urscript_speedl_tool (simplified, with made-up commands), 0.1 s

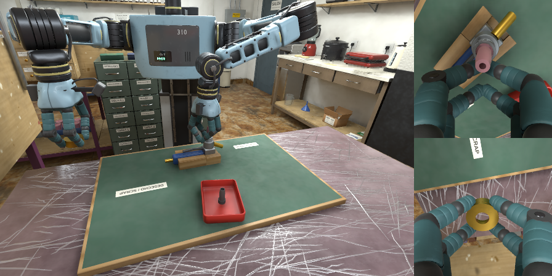R -299 233 430, -1 100 0, 14 0 -99, 15, tips 19 -16 130, 19 15 130, -19 14 130, -19 -15 129. L -6 321 610, -6 100 -2, 87 4 -48, 0, tips 18 5 126, 19 -4 126, -19 -4 127, -19 5 127. Base. Camera 435, 1 47 88, 100 -1 0

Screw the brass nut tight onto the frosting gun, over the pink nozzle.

right: speedl(in_tool([0.000, 0.000, 0.000, 0.00, 0.00, 0.00]), a=5)
right: rq_move(255)
right: set_thumb([0.000, 0.000, 0.000])
right: set_index([0.000, 0.000, 0.000])
right: set_middle([0.000, 0.000, 0.000])
right: set_ring([0.000, 0.000, 0.000])
left: speedl(in_tool([0.000, 0.000, 0.000, 0.00, 0.00, 0.00]), a=5)
left: rq_move(255)
left: set_thumb([0.000, 0.136, 0.085])
left: set_index([0.000, -0.170, 0.155])
left: set_middle([0.000, -0.170, 0.160])
left: set_ring([0.000, 0.170, 0.160])
set_base([0.000, 0.000, 0.00])
